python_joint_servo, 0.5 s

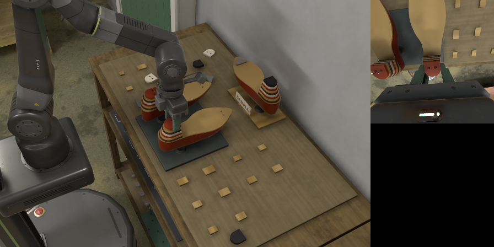R joints 18 22 97 0 61 -19, 423 -190 1024, 0 0 -100, 0 -100 0, 40. Torso joints 467. Base. Camera 106 -909 1919, 29 59 -76, 90 -44 0
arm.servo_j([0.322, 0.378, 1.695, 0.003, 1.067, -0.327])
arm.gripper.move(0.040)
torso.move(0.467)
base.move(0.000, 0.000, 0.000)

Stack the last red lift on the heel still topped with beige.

arm.servo_j([0.322, 0.384, 1.700, 0.003, 1.058, -0.333])
arm.gripper.move(0.051)
